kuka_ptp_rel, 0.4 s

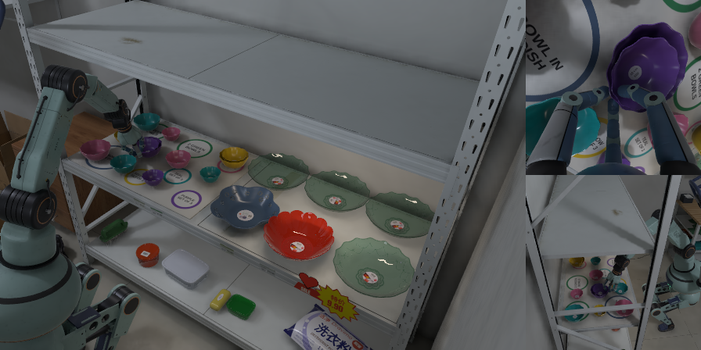R joints -19 23 99 -20 27 90, 564 169 45, 33 2 -95, 54 -83 17, 13, tips 0 -14 147, 14 8 147, -12 7 147. Torso joints 23. Base. Camera -516 -1087 1070, 70 42 -58, 53 -85 4

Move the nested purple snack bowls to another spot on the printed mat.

GRIP(2.9)
SET_thumb({thumb_x 0.0, thumb_y 6.0, thumb_z 0.1})
SET_middle({middle_x 5.4, middle_y -3.1, middle_z -0.7})
